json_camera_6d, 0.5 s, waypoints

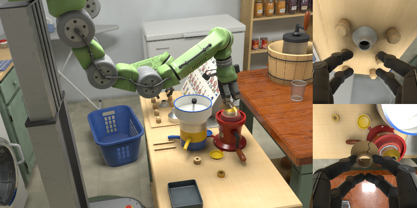R 295 -22 1268, 25 85 47, -14 -45 88, 24, tips 19 -20 147, 18 20 147, -18 7 143, -18 -7 143. L 34 -59 1810, -4 65 76, -96 18 -21, 42, tips 19 29 146, 18 -29 147, -18 -30 146, -18 30 147. Base. Camera 856, -7 -89 -46
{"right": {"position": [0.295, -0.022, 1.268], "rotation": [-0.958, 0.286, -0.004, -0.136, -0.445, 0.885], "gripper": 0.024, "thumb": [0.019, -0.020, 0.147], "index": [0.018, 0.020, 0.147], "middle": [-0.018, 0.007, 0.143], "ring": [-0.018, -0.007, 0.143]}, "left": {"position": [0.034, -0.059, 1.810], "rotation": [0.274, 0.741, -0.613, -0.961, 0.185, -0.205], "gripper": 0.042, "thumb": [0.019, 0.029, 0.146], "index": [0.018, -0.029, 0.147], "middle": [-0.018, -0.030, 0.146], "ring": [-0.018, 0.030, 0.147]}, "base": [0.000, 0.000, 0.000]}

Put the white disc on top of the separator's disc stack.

{"right": {"position": [0.235, 0.054, 1.175], "rotation": [-0.967, 0.174, 0.187, 0.089, -0.456, 0.886], "gripper": 0.009, "thumb": [0.019, -0.015, 0.145], "index": [0.018, 0.012, 0.145], "middle": [-0.018, 0.013, 0.145], "ring": [-0.018, -0.013, 0.145]}, "left": {"position": [0.038, -0.030, 1.825], "rotation": [0.305, 0.722, -0.621, -0.951, 0.196, -0.238], "gripper": 0.029, "thumb": [0.019, 0.024, 0.147], "index": [0.018, -0.022, 0.147], "middle": [-0.018, -0.019, 0.147], "ring": [-0.018, 0.019, 0.147]}, "base": [0.000, 0.000, 0.000]}
